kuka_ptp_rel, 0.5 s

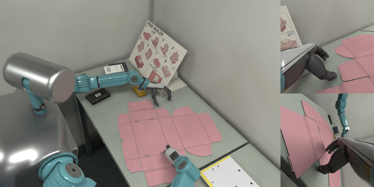R joints 57 50 -53 92 104 -50 -85, 559 -182 25, 44 23 -87, -11 97 20, 60, tips 15 9 124, 21 84 125, 4 84 125. L joints 65 26 -46 58 67 -39 13, 722 167 27, 14 -48 -86, -98 8 -20, 60, tips 15 -9 124, 21 -84 125, 4 -84 125. Torso joints 245. Base. Camera 77 -707 1037, 37 65 -66, 87 -49 0

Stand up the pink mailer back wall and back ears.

R: PTP_REL {A1 1.68, A2 -2.44, A3 -2.92, A4 -0.80, A5 -1.85, A6 1.97, A7 1.98}
R: GRIP(60.4)
L: PTP_REL {A1 -7.87, A2 8.10, A3 0.84, A4 17.17, A5 -6.72, A6 -0.80, A7 11.16}
L: GRIP(59.7)
